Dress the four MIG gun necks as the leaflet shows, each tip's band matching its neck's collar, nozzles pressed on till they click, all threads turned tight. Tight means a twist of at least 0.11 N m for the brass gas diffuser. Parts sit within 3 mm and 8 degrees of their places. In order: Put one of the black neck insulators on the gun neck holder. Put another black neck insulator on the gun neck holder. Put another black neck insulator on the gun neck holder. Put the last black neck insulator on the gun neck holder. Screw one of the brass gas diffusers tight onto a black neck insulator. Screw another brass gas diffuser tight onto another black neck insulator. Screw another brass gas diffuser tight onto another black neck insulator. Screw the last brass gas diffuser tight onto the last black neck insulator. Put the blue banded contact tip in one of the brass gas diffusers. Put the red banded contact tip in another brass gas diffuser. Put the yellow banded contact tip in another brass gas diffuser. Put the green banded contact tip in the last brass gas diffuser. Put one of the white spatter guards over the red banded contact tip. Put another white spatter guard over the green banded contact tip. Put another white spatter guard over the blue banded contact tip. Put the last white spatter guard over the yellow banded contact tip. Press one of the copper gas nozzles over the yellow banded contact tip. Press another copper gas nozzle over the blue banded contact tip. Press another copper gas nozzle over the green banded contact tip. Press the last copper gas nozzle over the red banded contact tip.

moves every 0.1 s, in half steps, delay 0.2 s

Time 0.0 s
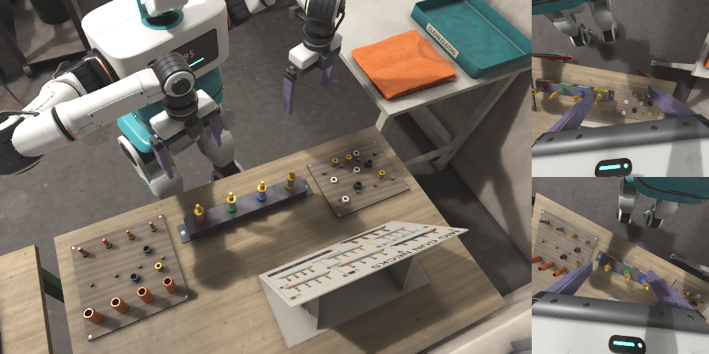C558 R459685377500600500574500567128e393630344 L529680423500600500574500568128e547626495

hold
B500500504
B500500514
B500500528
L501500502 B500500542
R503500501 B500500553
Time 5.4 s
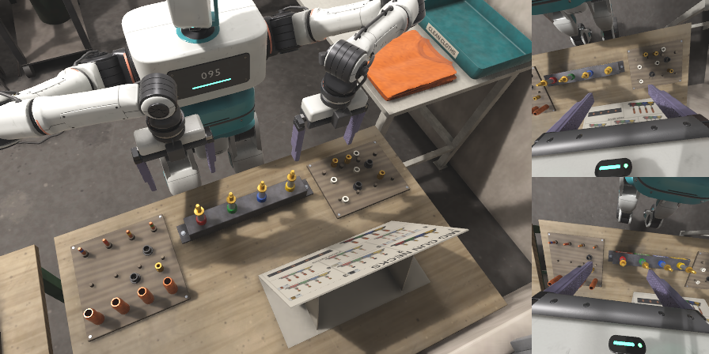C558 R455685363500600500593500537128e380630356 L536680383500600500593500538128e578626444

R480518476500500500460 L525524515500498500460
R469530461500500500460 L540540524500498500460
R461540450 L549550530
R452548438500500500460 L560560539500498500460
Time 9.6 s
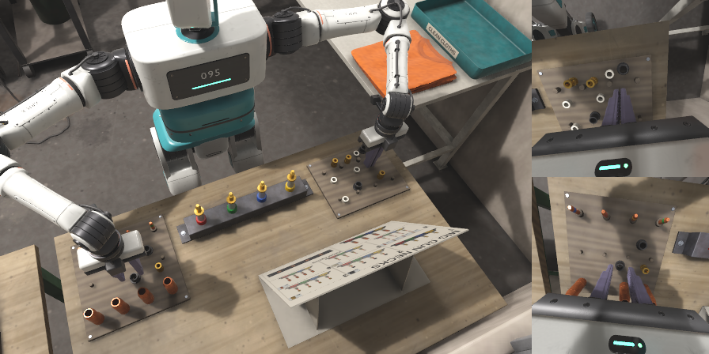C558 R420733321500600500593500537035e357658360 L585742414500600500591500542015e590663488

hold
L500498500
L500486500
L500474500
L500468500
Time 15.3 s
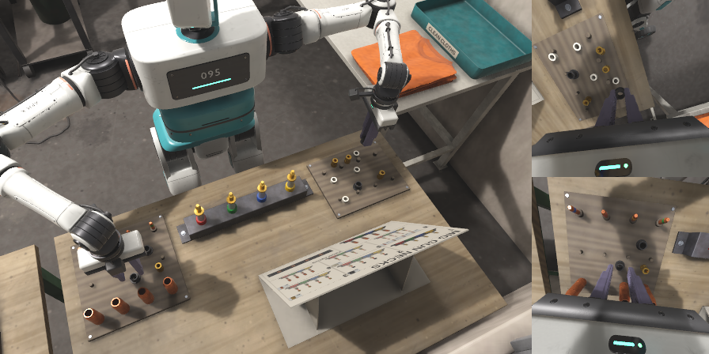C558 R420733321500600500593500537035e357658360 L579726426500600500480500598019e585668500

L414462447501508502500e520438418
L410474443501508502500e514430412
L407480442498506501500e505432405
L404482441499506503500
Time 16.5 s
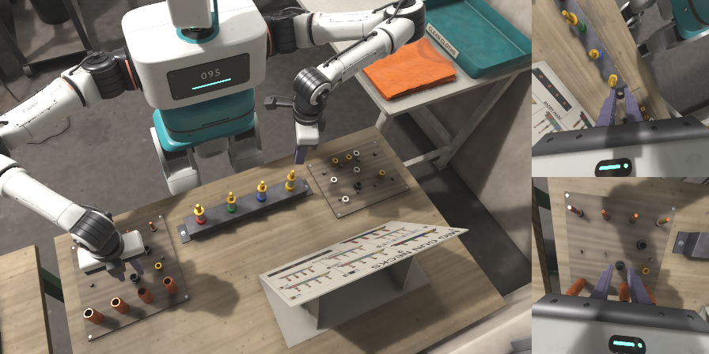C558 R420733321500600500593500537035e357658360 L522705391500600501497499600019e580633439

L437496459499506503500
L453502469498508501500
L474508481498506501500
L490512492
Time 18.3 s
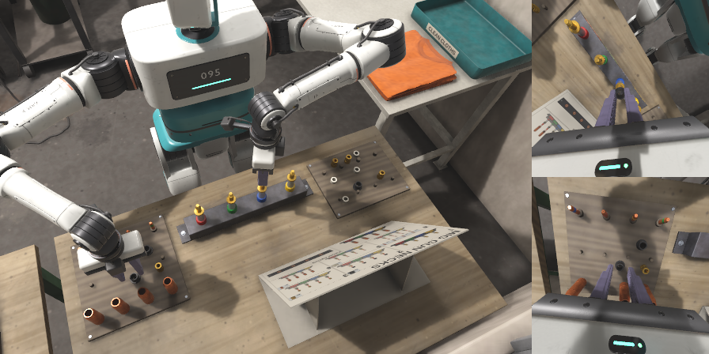C558 R420733321500600500593500537035e357658360 L502710378500600500506500600019e564631418

L500526500
L500526500
L500526500
L500520500
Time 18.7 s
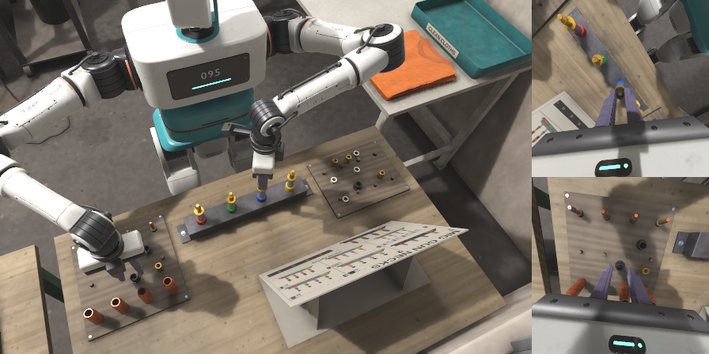C558 R420733321500600500593500537035e357658360 L502715378500600500506500600019e564633416

L500512500e497498499
hold
hold
hold
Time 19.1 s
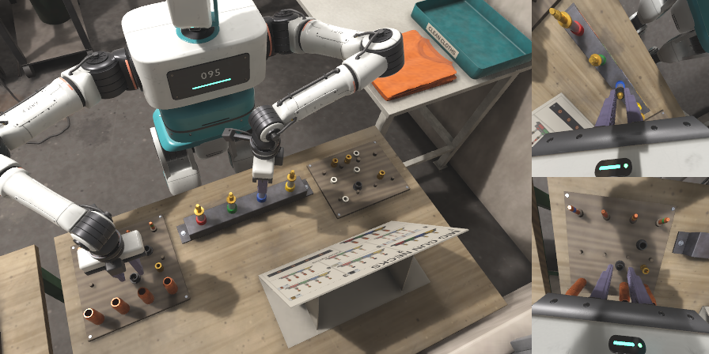C558 R420733321500600500593500537035e357658360 L502719378500600500506500600019e564635416

R499514498
R499528498
R499534498e505504496
R497534499e502500499
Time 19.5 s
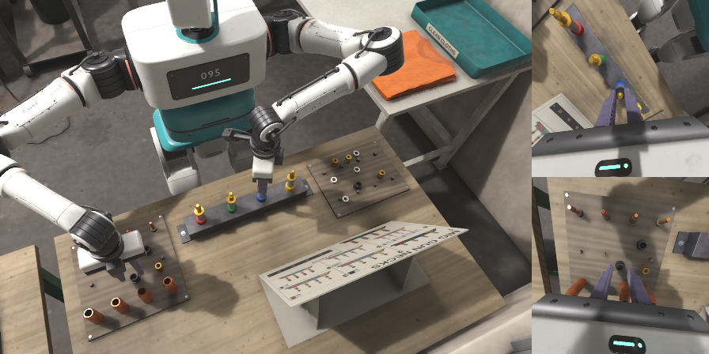C558 R420734321500600500593500537035e357658360 L502719378500600500506500600019e564634416

R500526500e500502500
R500516500e498506501
R502506499e498502501
hold
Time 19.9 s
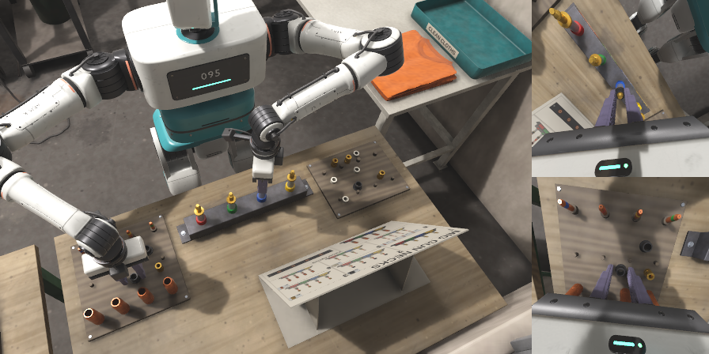C558 R420741321500600500593500537035e357659360 L502719378500600500506500600019e564635416

hold
R500500500500500500466 L500502500500500500513
hold
hold
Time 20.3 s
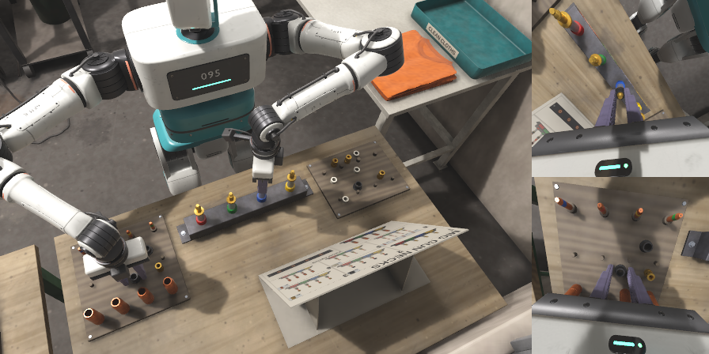C558 R420742321500600500593500537035e357660360 L502719378500600500506500600019e564634416

hold
L500502500
hold
hold
hold
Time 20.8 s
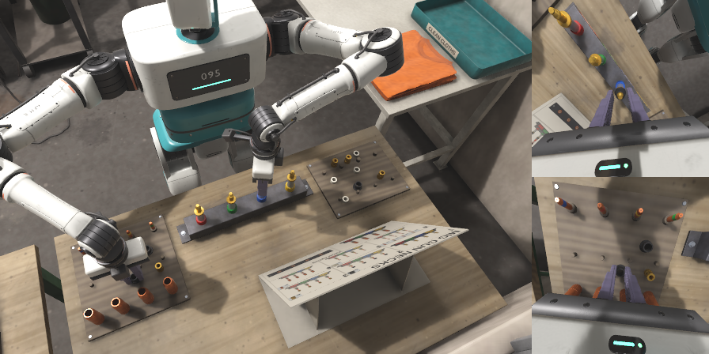C558 R420742321500600500593500537019e357660360 L502720378500600500506500600032e564635416

R500486500 L500484500
R500470500 L500466500
R503448503 L505444502
R510432507 L517434503500502500503
R522418519 L546446510500518500500
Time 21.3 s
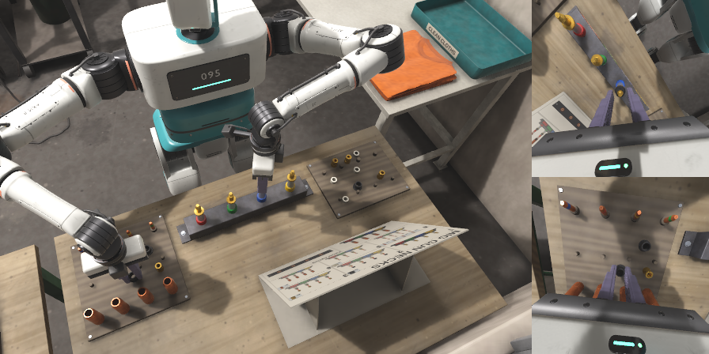C558 R420738321500600500593500537019e357659360 L502715378500600500506500600032e564633416

R536414530 L576466518500536500500e551504558
R552422542 L593494521500546500500e561520565
R565438551 L598516521500546500500e558534564
R573458559 L598528521502546499500
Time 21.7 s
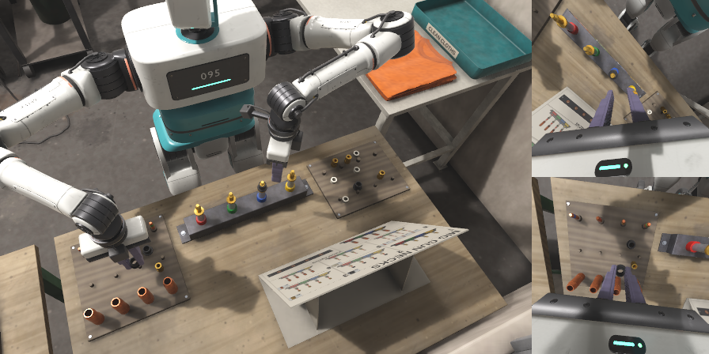C558 R426720326500600499593500537019e358654360 L514704381500600499524501597035e571631426

R579470563 L596530522501546497500
R580476564 L595528520499546498500
R581478566e565470479 L598526521500546500500
R583480565e571466483 L598526521502546499500
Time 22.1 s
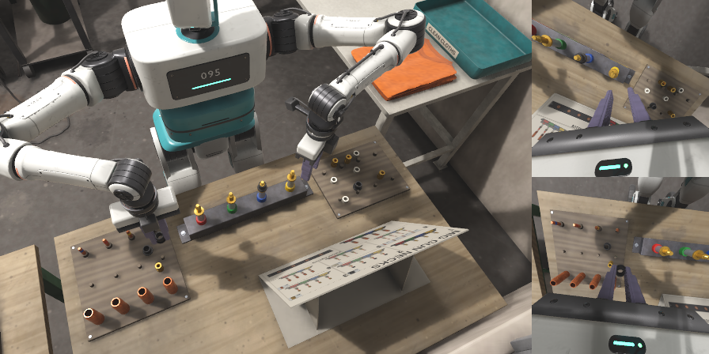C558 R442711338500600499593501537019e368647355 L535710385500600500556500583035e583640440

R580480564 L596528522499546498500
R580480564 L595530520499546498500
R580478564 L592534519499546498500e510526550
R577482562 L579544519501546497500e507520543
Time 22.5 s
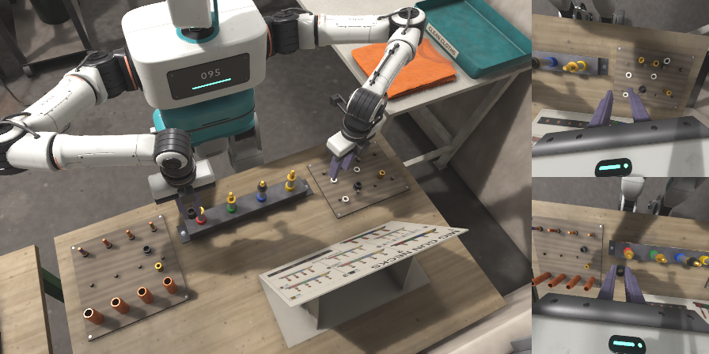C558 R460706353500600499593501537019e383641351 L556716390499600500581501559035e590649455

R570486556 L561552514499546498500
R556494545 L538552507499546498500
R542500534 L520546504499544498500
R524508518 L507532501499534498500
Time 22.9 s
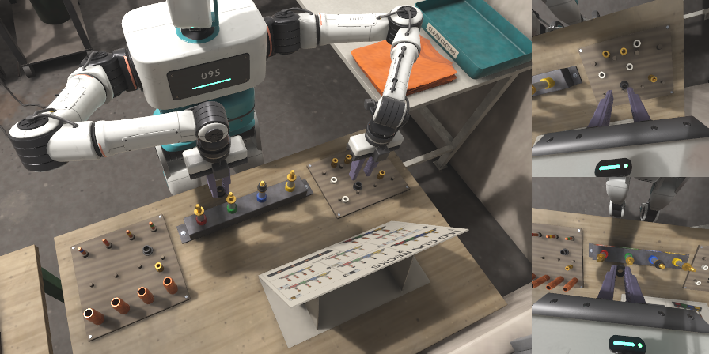C558 R476703365500600499593501537019e401636350 L572726393499600500596501528035e592654465

R510510507 L502520499500520500500
R503510501e503498501 L500512500500510500500
L500506500500506500500
R500502500
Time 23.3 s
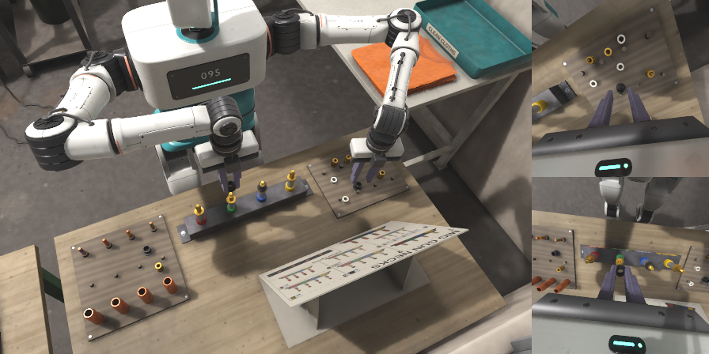C558 R481704369500600500593500537019e408636350 L573733393499600500600501507035e592657466

hold
hold
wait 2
R498510501
R497522499
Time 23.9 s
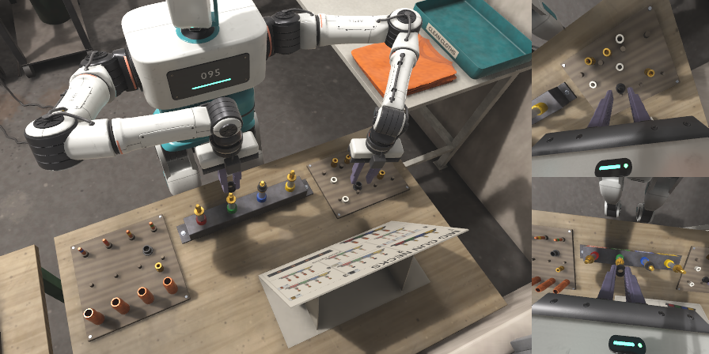C558 R481705369500600500593500537019e408635350 L573733393500600500600501505035e592657466

R497526499
R497526499
R498524501
R500522500
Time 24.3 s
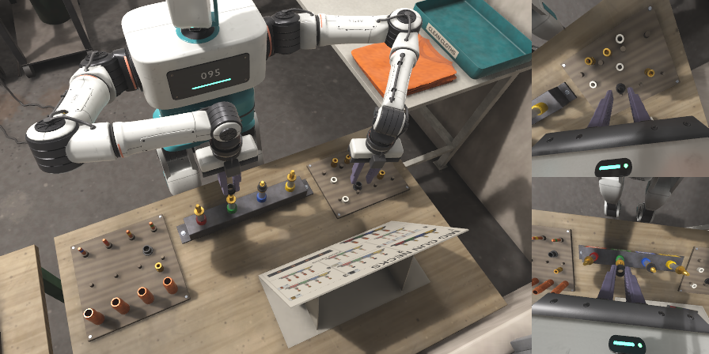C558 R481708369500600500593500537019e408637350 L573733393500600500600500505035e592657466

R500522500
R500526500
R500526500
R500526500
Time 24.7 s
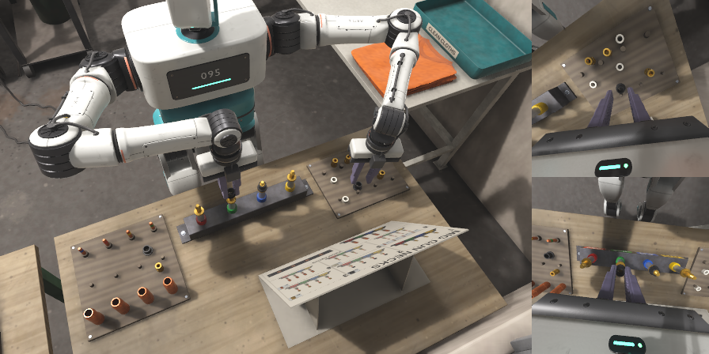C558 R480714369500600500593500537019e408639349 L573733393500600500600500505035e592657466

R500518500
R500512500
R500506500
hold
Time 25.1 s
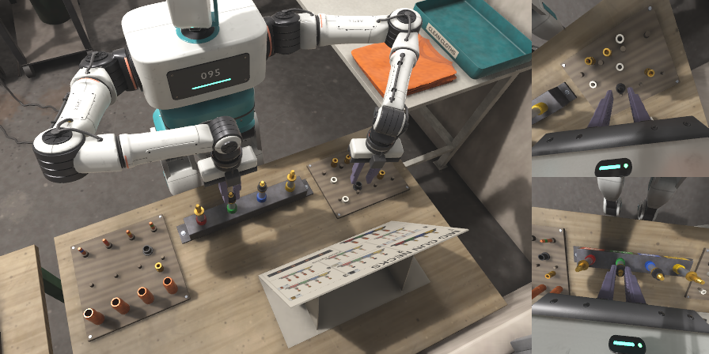C558 R480719369500600500593500537019e409642348 L573733393500600500600500505035e592657466

hold
L500514500
L500528500
L500534500
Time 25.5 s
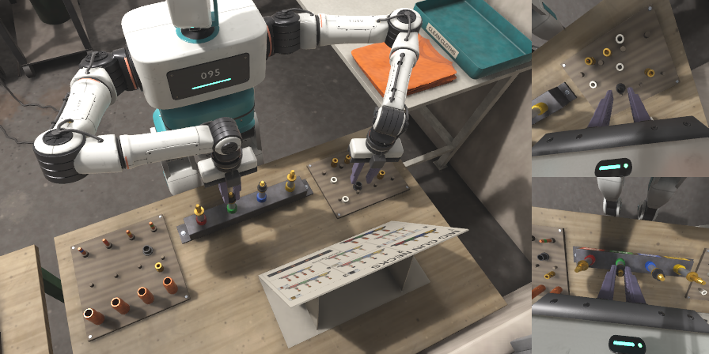C558 R480719369500600500593500537019e409642348 L573733393500600500600500505035e592657466

L502534499
L502526499
L500516500
L499508498
